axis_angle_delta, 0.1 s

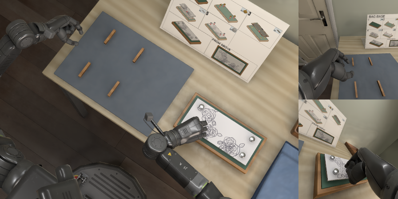R 515 -164 87, 45 -24 -86, 75 -42 51, 0, tips 21 44 80, 17 48 125, 6 43 75, -10 40 66, -22 39 59. L 507 359 192, 15 -55 -82, -96 -27 0, 17, tips 15 -25 125, 15 -69 125, 6 -43 74, -10 -40 66, -21 -39 59. Base. Camera 165 -166 1498, 22 14 -97, 57 -82 1

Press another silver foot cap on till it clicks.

right position: 0.0 -4.7 0.6; rotation: -0.01 0.01 -1.00 5.5; thumb: 0.1 0.1 0.0; index: 0.0 -0.1 0.0; middle: 0.0 0.0 0.1; ring: 0.0 0.0 0.0; little: 0.0 -0.1 0.0
left position: -0.1 0.0 0.1; rotation: 0.37 -0.91 0.19 0.1; thumb: 0.0 0.0 0.0; index: 0.0 0.0 0.0; middle: 0.0 0.0 -0.1; ring: 0.0 0.1 0.0; little: 0.0 0.0 0.0
base: 0.0 0.0 0.0
